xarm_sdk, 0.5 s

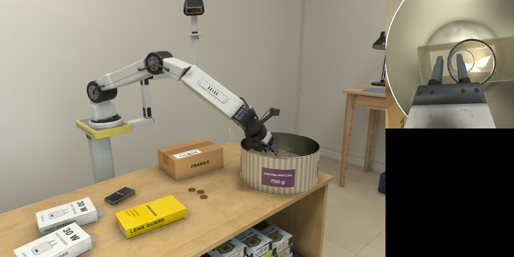R 673 357 964, 4 66 -75, 100 1 6, 26. Camera 1292 -419 1339, -78 56 -28, 60 80 -5
arm.set_servo_cartesian([672.9, 356.7, 963.6, 175.4, -41.2, 93.5])
arm.set_gripper_position(328)

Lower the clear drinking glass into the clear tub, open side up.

arm.set_servo_cartesian([672.1, 355.4, 1003.2, 175.4, -41.1, 93.6])
